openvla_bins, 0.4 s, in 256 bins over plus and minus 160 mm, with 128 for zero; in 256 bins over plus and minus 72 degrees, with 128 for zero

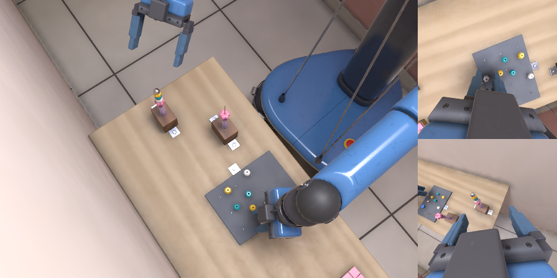R -112 -185 914, -27 83 50, -92 -38 14, 94. L 114 178 942, -33 32 89, -6 -95 32, 26. Base. Camera 1002, -2 -31 -95

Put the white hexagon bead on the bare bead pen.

128 128 128 128 128 128 255 129 128 130 128 129 131 71 128 128 128
